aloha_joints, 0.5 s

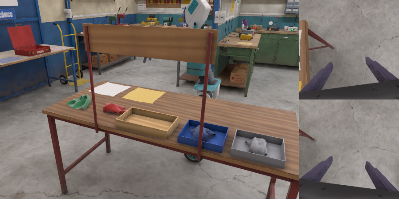R joints 95 50 -81 106 80 -90 55, 528 -230 979, 34 0 -94, 0 -100 0, 109. L joints 101 34 -88 103 82 -89 68, 527 130 978, 34 0 -94, 0 -100 0, 109. Torso joints 313. Base. Camera -529 2158 1523, 42 -82 -39, -89 -45 0
[1.756, 0.602, -1.537, 1.791, 1.423, -1.545, 1.186, 0.85, 1.666, 0.872, -1.418, 1.851, 1.403, -1.575, 0.965, 0.85, 0.313, 0.000, 0.000, 0.000]

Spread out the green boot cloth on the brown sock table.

[1.756, 0.604, -1.537, 1.794, 1.423, -1.545, 1.187, 0.85, 1.667, 0.872, -1.418, 1.853, 1.403, -1.576, 0.967, 0.85, 0.313, 0.152, -0.001, -0.004]
